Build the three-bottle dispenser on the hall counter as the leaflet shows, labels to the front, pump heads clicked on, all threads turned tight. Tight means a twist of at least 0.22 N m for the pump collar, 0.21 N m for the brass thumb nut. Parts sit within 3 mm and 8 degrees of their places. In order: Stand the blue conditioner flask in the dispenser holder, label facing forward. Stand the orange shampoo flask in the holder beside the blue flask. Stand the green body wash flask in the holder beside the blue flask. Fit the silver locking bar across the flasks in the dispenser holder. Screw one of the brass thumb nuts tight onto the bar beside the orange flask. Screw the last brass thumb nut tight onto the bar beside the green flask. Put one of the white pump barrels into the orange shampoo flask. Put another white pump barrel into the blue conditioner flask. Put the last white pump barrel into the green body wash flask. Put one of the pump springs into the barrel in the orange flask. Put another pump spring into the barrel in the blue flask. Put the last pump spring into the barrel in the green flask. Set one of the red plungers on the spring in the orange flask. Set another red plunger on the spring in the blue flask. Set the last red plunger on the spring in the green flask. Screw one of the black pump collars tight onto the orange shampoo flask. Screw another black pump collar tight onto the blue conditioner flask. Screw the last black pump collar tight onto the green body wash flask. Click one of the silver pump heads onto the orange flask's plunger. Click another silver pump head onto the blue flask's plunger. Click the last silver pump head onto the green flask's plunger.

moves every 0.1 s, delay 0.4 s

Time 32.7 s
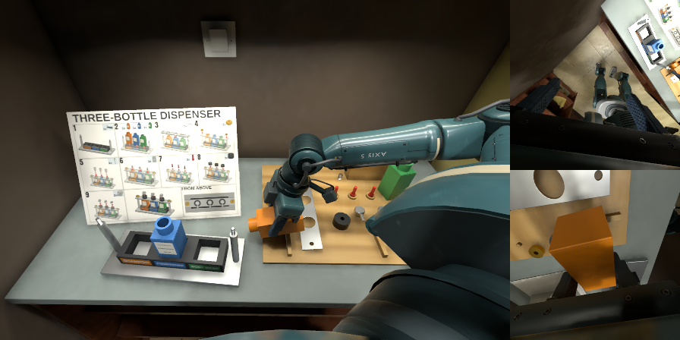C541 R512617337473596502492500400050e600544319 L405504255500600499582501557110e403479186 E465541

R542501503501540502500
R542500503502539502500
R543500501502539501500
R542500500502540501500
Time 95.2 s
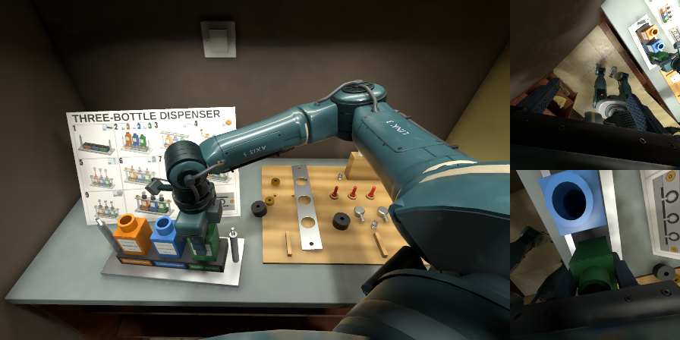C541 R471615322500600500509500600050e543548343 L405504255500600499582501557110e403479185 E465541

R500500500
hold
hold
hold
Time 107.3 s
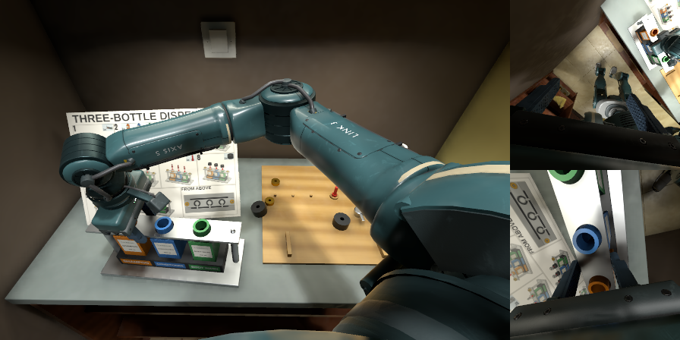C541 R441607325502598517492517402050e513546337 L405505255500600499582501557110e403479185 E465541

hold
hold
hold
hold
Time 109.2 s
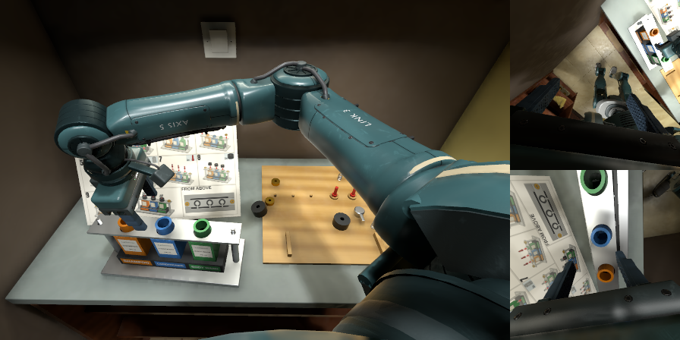C541 R447590329499599517506517402059e523537341 L405505255500600500582501557110e403479185 E465541

R548489540497466497500
R548490540497466497500
R549490542497466497500
R550494541498466496500
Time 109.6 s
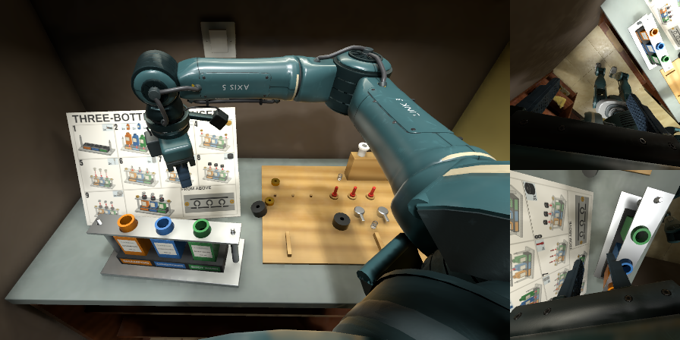C541 R466584346494599511549513414039e548536343 L405505255500600500582501557110e403479185 E465541

R550499541499466496500
R545513537499469496500
R540530533499473497500
R532546526500478497500
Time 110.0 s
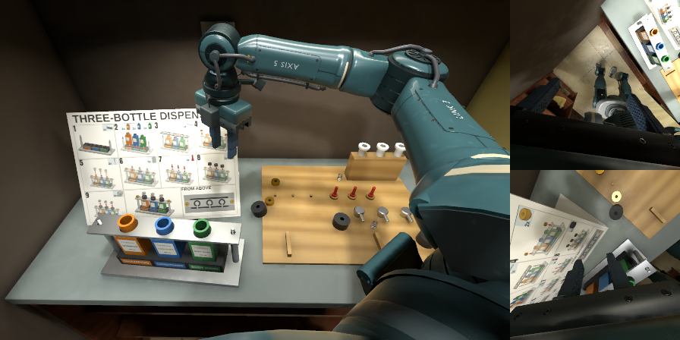C541 R484580361493600504580508441039e561536341 L405505255500600500582501557110e403479185 E465541

R527555522500482498500
R523558518500484498500e504515498
R520556516500486498500e500514499
R515551512501490499500e498514500
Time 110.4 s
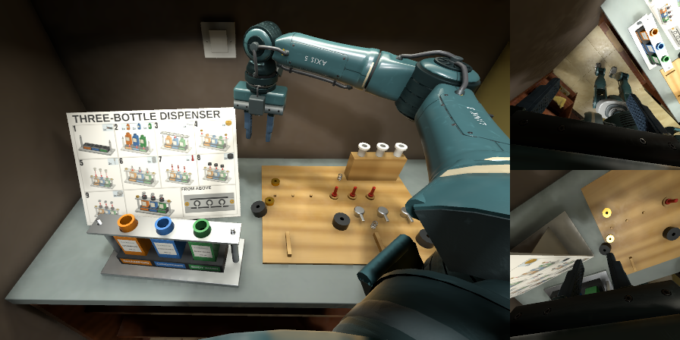C541 R504587378496600500599504484039e571540338 L405505255500600500582501557110e403479185 E465541

R509545508501494499500
R504534504501497500500
R500523500
R499512499500500500500
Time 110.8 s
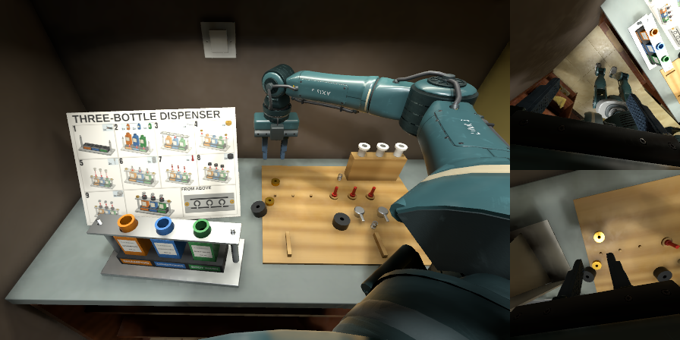C541 R513611386499600500600501506039e572547338 L405505255500600500582501557110e403479185 E465541

R500504500
hold
hold
hold
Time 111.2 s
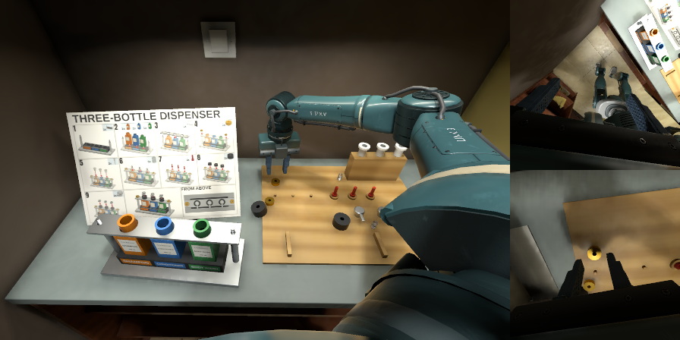C541 R515624387499600500600501510039e570550338 L405505255500600500582501557110e403479185 E465541

R499511499
R499522499
R499526499
R499520500
R500512500
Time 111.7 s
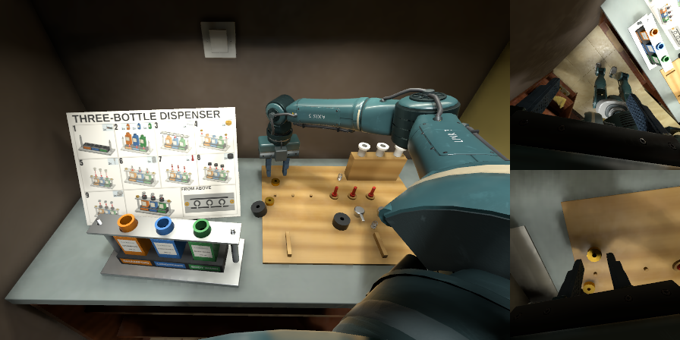C541 R515624387499600500600501509039e570551338 L405505255500600499582501557110e403479185 E465541

hold
hold
R500500499500500500483
hold
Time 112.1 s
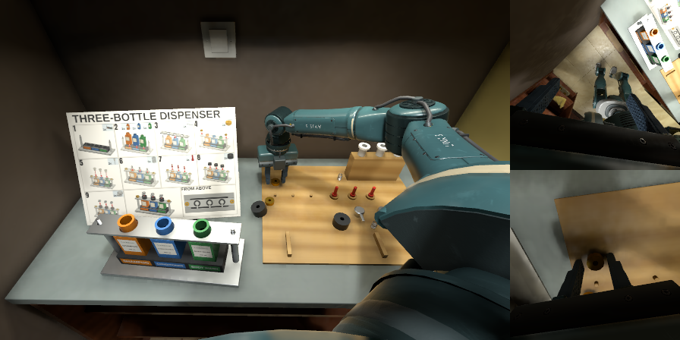C541 R515633387499600500600501509039e568554338 L405505255500600499582501557110e403479185 E465541

R500500500
hold
hold
hold
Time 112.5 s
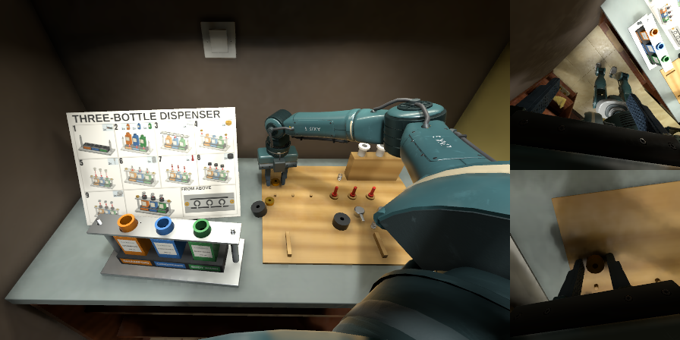C541 R515634386499600500600501509028e568554338 L405505255500600499582501557110e403479185 E465541

R500484500
R500467500
R500448501
R499439499
R495432497500498500500
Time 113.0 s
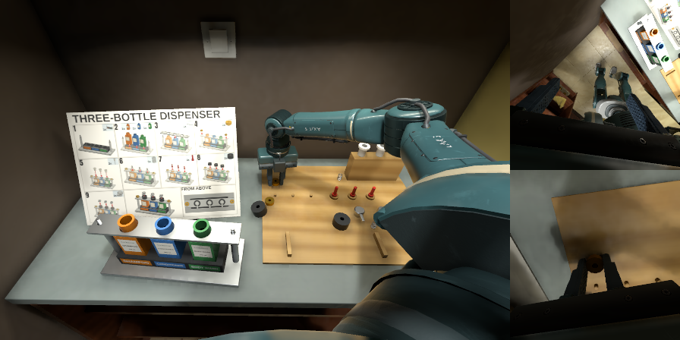C541 R515634386499600500600501509026e568554338 L405505255500600499582501557110e403479185 E465541

R490434492500497500500
R482436487499495500500e497477503
R475440481499492500500
R466448475500489500500
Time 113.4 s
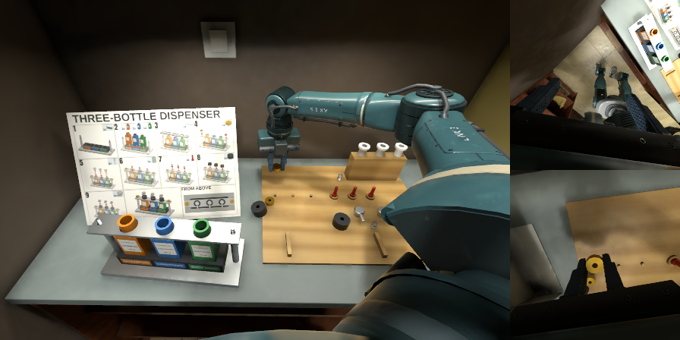C541 R514611386499600501600501509026e572545338 L405505255500600499582501557110e403479185 E465541

R458457470500487500500
R450474468500485500500
R443491468500484500500
R440505468500483500500
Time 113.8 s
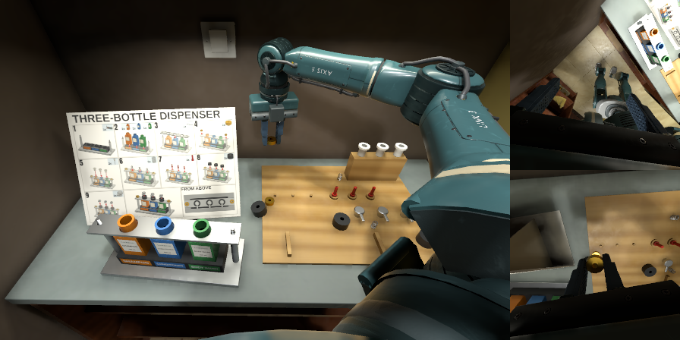C541 R508588381499600500599501517026e571539338 L405505255500600499582501557110e403479185 E465541

R440511469500483500500
R441514469499483500500e450502503
R440515468500483500500e450501499
R441515469500483501500
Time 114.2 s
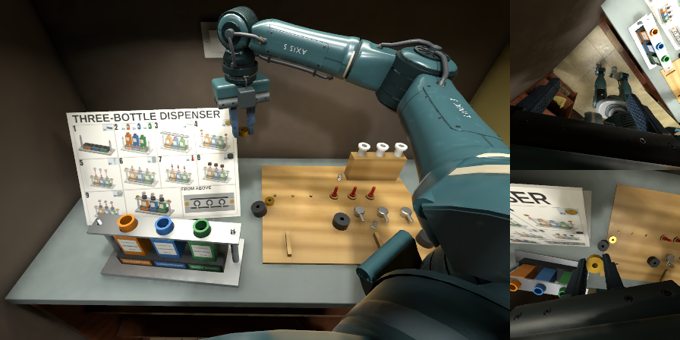C541 R485577367499600501592500540026e554535343 L405505255499600499582501557110e403479185 E465541

R441515469500483501500
R440515469500483500500
R441516469501483500500
R440516468500483501500
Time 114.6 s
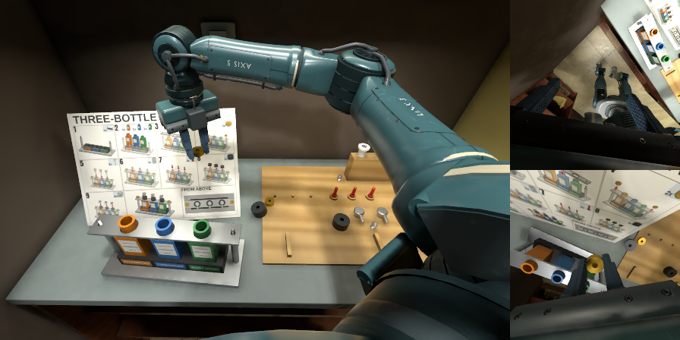C541 R460582353500600500579500561026e532536343 L405505255499600499582501557110e403479185 E465541

R442515469500484501500
R450513474500486501500
R458513478501487500500
R471514485501491500500
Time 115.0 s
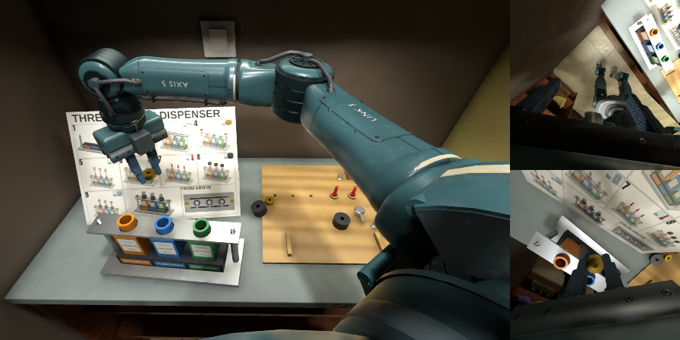C541 R436589340500600500562500579026e508538335 L405504255499600499582501557110e403479186 E465541

R481514491500495501500
R492509497500498501500
hold
hold
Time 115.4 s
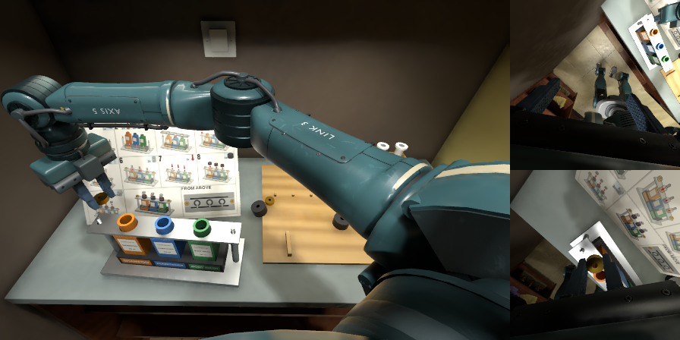C541 R416594329500600500545500589026e490541323 L405504255499600499582501557110e403479186 E465541

hold
hold
R501500500
R503501498
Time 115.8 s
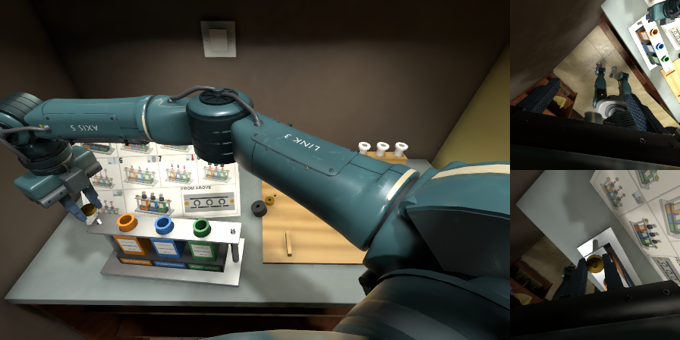C541 R413597328499600500542500591026e489542321 L405504255500600499582501557110e403479185 E465541

R504501497
R505502497
R504503498
R504504498
R503504498
